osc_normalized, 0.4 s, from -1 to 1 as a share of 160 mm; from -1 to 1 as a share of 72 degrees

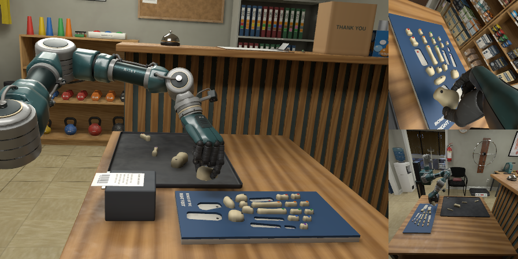R 242 -553 88, -4 4 -100, -81 -59 1, 20, tips 16 22 124, 15 71 125, 7 44 66, -10 41 60, -21 41 54. Base. Camera -593 -414 413, 96 -12 -26, -11 -99 6

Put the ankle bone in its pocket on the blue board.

[-0.233, -0.006, -0.083, 0.006, 0.000, -0.288, 0.88, 0.000, 0.000, 0.000, 0.000, 0.000, 0.000, 0.000, 0.000, 0.000, 0.000, 0.000, 0.000, 0.000, 0.000, 0.000, 0.000, 0.000, 0.000]
